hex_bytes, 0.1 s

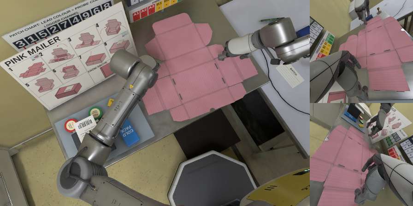R 311 912 450, 10 99 14, -100 10 0, 38, tips 13 13 128, 16 89 129, 7 47 80, -11 44 71. L -31 906 358, -13 98 -14, -66 -19 -72, 39, tips 13 -13 128, 16 -88 129, 7 -47 80, -11 -43 71. Base. Camera 975, 0 96 28, 100 0 0

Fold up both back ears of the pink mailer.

77F8758037BF8127F0A028008008008008008008008008008008008007FD8038028008008009FD800800800800800800800800800800800800800800800
